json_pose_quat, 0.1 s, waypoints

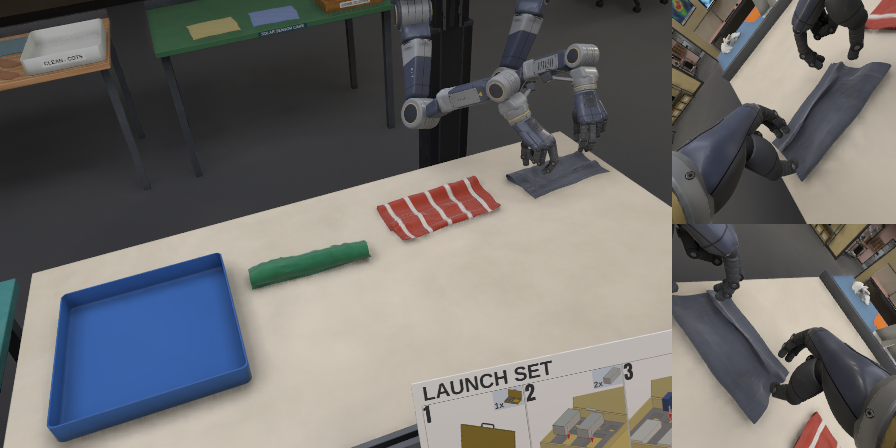R 560 -65 69, -2 0 -100, 88 48 -2, 42, tips 15 18 124, 23 75 125, 6 75 125, -10 40 66, -21 39 60. L 513 107 68, 1 1 -100, -96 29 0, 42, tips 15 -18 124, 23 -75 125, 6 -76 126, -10 -40 66, -21 -39 60. Base. Camera 1662 -906 916, -77 19 -60, 31 95 -10
{"right": {"position": [0.560, -0.065, 0.069], "rotation": [0.010, -0.512, -0.859, 0.006], "gripper": 0.042, "thumb": [0.015, 0.018, 0.124], "index": [0.023, 0.075, 0.125], "middle": [0.006, 0.075, 0.125], "ring": [-0.010, 0.040, 0.066], "little": [-0.021, 0.039, 0.060]}, "left": {"position": [0.513, 0.107, 0.068], "rotation": [0.006, -0.595, 0.804, 0.004], "gripper": 0.042, "thumb": [0.015, -0.018, 0.124], "index": [0.023, -0.075, 0.125], "middle": [0.006, -0.076, 0.126], "ring": [-0.010, -0.040, 0.066], "little": [-0.021, -0.039, 0.060]}, "base": [0.000, 0.000, 0.000]}

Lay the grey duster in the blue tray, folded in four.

{"right": {"position": [0.568, -0.057, 0.070], "rotation": [0.014, -0.447, -0.894, 0.004], "gripper": 0.041, "thumb": [0.015, 0.019, 0.124], "middle": [0.006, 0.075, 0.126], "ring": [-0.010, 0.039, 0.065], "little": [-0.021, 0.040, 0.059]}, "left": {"position": [0.509, 0.102, 0.070], "rotation": [0.010, -0.534, 0.846, 0.003], "middle": [0.006, -0.076, 0.125], "little": [-0.021, -0.039, 0.059]}}
